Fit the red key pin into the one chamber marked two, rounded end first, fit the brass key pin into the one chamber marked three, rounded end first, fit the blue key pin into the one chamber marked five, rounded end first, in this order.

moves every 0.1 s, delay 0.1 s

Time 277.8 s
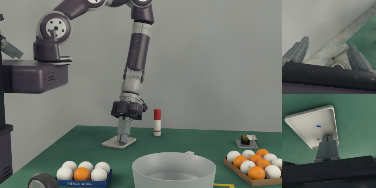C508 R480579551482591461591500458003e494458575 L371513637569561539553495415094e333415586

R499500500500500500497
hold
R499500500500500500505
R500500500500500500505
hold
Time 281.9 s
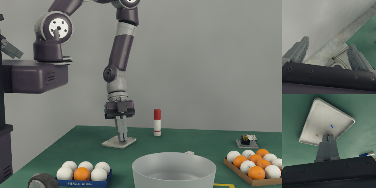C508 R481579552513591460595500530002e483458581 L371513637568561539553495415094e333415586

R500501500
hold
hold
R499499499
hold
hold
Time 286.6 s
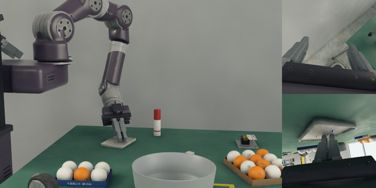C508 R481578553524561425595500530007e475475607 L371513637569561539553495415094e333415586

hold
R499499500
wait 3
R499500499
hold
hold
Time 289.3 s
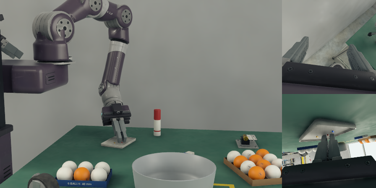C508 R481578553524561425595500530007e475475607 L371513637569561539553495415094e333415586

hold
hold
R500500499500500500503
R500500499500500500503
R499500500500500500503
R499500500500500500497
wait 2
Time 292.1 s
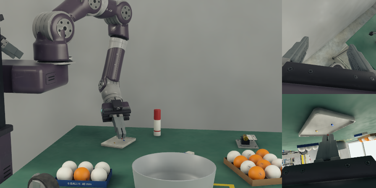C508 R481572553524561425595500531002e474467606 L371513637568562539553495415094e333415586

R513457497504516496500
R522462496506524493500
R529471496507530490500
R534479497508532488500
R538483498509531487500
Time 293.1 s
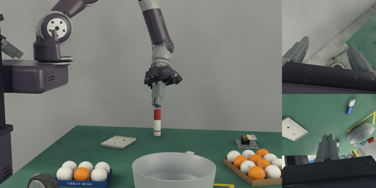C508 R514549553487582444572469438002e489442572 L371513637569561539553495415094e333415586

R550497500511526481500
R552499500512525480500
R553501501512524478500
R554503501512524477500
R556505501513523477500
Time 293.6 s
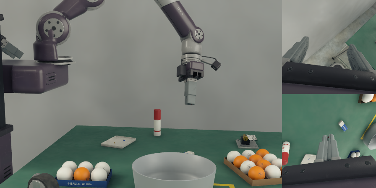C508 R542548553498594467522468408002e495446563 L371513637569561539553495415094e333415586

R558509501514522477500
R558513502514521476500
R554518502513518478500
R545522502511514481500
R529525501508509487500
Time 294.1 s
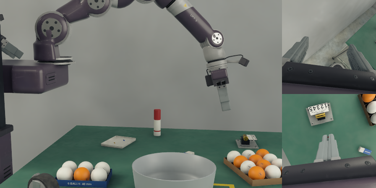C508 R572556554525596486476492403002e503460557 L371513637569561539553495415094e333415586

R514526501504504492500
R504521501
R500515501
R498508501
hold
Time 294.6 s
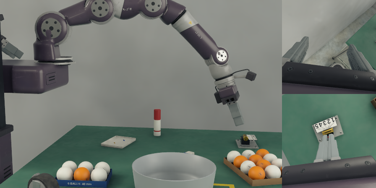C508 R578567554533594489470499405002e505468557 L371513637568561539553495415094e333415586

hold
hold
hold
R498499502503504500500
R496500505505509500500
R493500510509515501500
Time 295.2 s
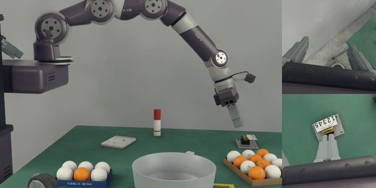C508 R578567555533594490464503407002e505468557 L371513637568561539553495415094e333415586

R490501514512521502500
R489501516514526502500
R489502517515529503500
R489502517516530504500
R489502517516530504500
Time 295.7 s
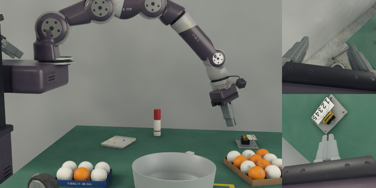C508 R573568563526596500425520437002e505467559 L371513637568561539553495415094e333415586

R489502517515530505500
R490502516515531506500
R490503516515531506500
R490504515514531506500
R491505514514531507500
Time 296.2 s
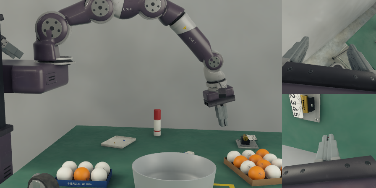C508 R567570572520597512402521496002e505468559 L371513637568561539553495415094e333415586

R491506514514530507500
R491507512512527507500
R492508510510524506500
R493509508509520505500
R494510506507516504500
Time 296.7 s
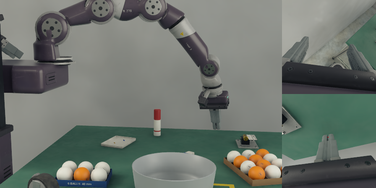C508 R564575578517596523411505545002e505470560 L371513637568561539553495415094e333415586

R496510504505511503500
R497508503503506502500
R498504501
hold
hold
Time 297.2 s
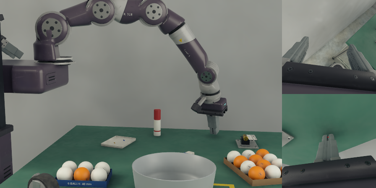C508 R562579579517595526416500555002e505473560 L371513637568561539553495415094e333415586

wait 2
R499500500
R499501500
R499502500
R500502499
R500502499
R499501500
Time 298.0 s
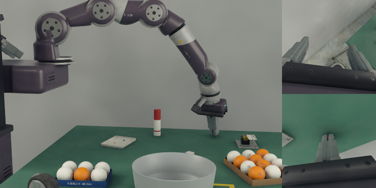C508 R563580579517595526416500555002e506475559 L371513637568561539553495415094e333415586

hold
R498500500
R499501499
hold
R499500500
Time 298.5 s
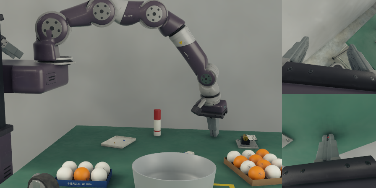C508 R563581579517595526416500555002e506475559 L371513637568561539553495415094e333415586

R499500500
R499500500
R499499500
hold
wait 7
R499499500500500500506
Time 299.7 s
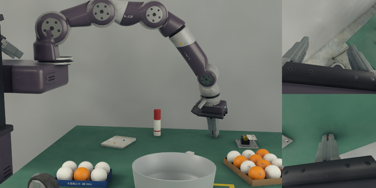C508 R563581579517595526416500555002e506475560 L371513637568561539553495415094e333415586

hold
hold
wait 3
R499498500
R499497500
R499495500502500499500
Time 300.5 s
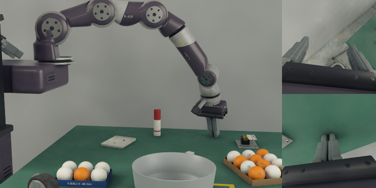C508 R563581579517595526416500555007e506475560 L371513637568561539553495415094e333415586

R499494500505500497500
R499495499508500495500
R500495499511500493500
R499495499514500491500
R499495499516500489500
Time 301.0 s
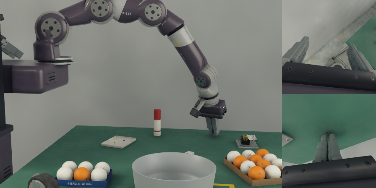C508 R562579580524589538416499555007e504474554 L371513637568561539553495415094e333415586

R499496499517500488500
R499496499517500488500
R499497498515500489500
R499497499513500491500
R499498499510500494500
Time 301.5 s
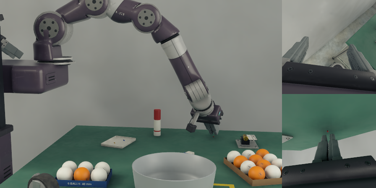C508 R562578579540569560416500555007e500481546 L371513637568561539553495415094e333415586

R499499499506500496500
R499499500503500497500
hold
hold
hold
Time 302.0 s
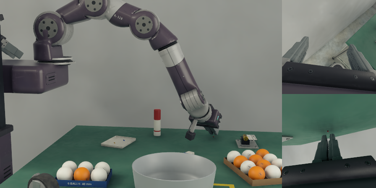C508 R562578579544562565417501555007e500484544 L371513637568561539553495415094e333415586

R499501501
R498502501
R498503501
R499502500
R499502500
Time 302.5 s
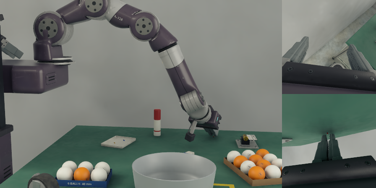C508 R562579579544562566417500555007e500485544 L371513637568561539553495415094e333415586

hold
R499500500
R499500500
hold
R499501500
R499499500
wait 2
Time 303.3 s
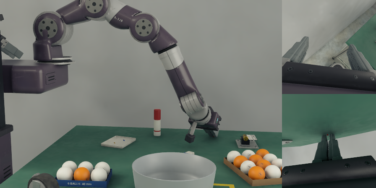C508 R562580579544562566417500555007e500485544 L371513637568561539553495415094e333415586

hold
hold
hold
R500499500
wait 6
R500499500500500500503
R500499500500500500503
R499499500500500500497
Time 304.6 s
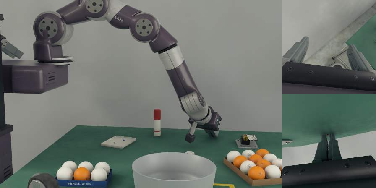C508 R562580579544562566417500555010e500486544 L371513637568561539553495415094e333415586

hold
hold
hold
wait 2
R499499500500500500506
hold
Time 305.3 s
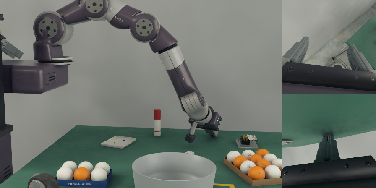C508 R562580579544562566417500555007e500486544 L371513637568561539553495415094e333415586

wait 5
R499498500
hold
R499499500
hold
R499500499
hold
hold
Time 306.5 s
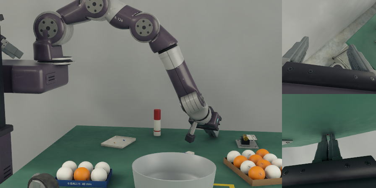C508 R562580579544562566417500555007e500486544 L371513637568561539553495415094e333415586

R499499500
hold
hold
R499499499
hold
R499500500
R499500500
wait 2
R499500500500500500503
R499500500500500500503
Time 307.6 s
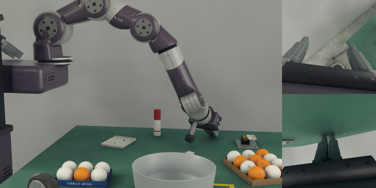C508 R562580579544561566417500555010e500486544 L371513637568561539553495415094e333415586

R499500500500500500496
hold
hold
hold
hold
hold
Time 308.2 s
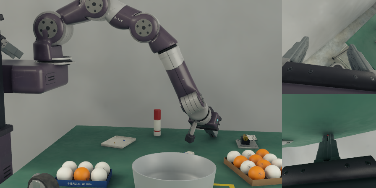C508 R562580579544561566417500555002e500486544 L371513637568561539553495415094e333415586

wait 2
R499499500
R499497500
R499494500
R499490500
R499491501
R499495501
hold
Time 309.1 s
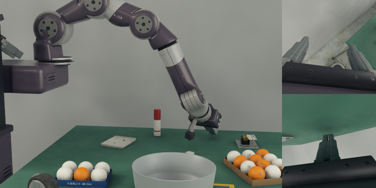C508 R562577579544562566417500555002e500483544 L371513637569561539553495415094e333415586

hold
R500490499498497500500
R501480497496494500500
R504476494490487499500
R507477491484479497500
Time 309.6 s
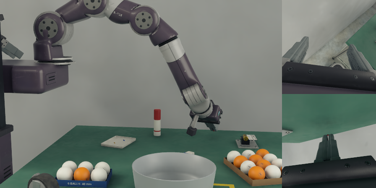C508 R562572578540564566413503550002e500477544 L371513637568561539553495415094e333415586

R508481489481475496500
R508487488479474496500
R508491487478473496500
R507494487479473495500
R507496487479473494500
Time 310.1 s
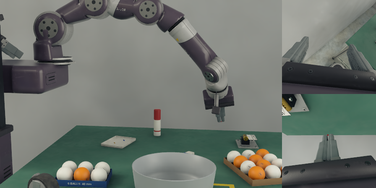C508 R567564572517583552402519501002e504473546 L371513637568561539553495415094e333415586

R507497487478473493500
R507498486478474492500
R507500486479474491500
R508501485479474490500
R508503485479474489500
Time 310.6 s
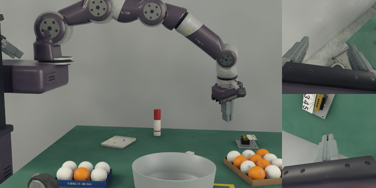C508 R571564565511596524418523447002e505474551 L371513637568561539553495415094e333415586

R508504485479474489500
R508504485480475489500
R508505486481477490500
R507507487483480491500
R507508489486484492500
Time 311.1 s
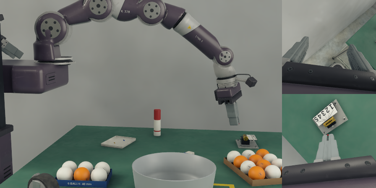C508 R576567557524597498454509412002e504473556 L371513637568561539553495415094e333415586

R505508492490488493500
R503508494493492495500
R501508496496495497500
hold
R499501499
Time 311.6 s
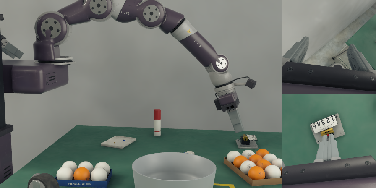C508 R578572554534594490470500405002e504475556 L371513637568561539553495415094e333415586

R499499500
hold
R499499500
R501502499
R503504498
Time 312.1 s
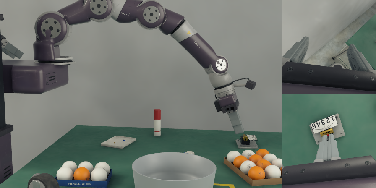C508 R579573553534593490470500405002e504476556 L371513637568561539553495415094e333415586

R503504498
R502503499
hold
hold
hold
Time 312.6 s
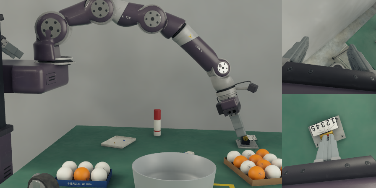C508 R580574553534594490470500405002e505479556 L371513637568561539553495415094e333415586

hold
R499499499499500500497
hold
hold
R499500500500500500507
hold
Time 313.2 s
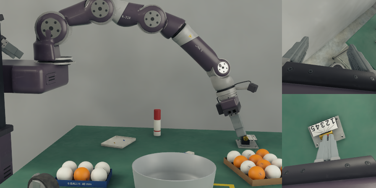C508 R580574553534593489470499405001e505479556 L371513637568561539553495415094e333415586

hold
R500499500
R499500500
R499500500
R499500500
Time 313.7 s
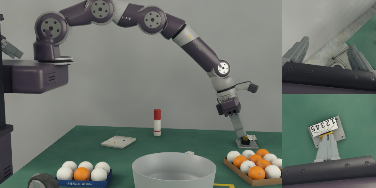C508 R580575553534593489470499405002e505479556 L371513637568561539553495415094e333415586

R499499500
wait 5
R499498499
R498498499
R498499499
hold
hold
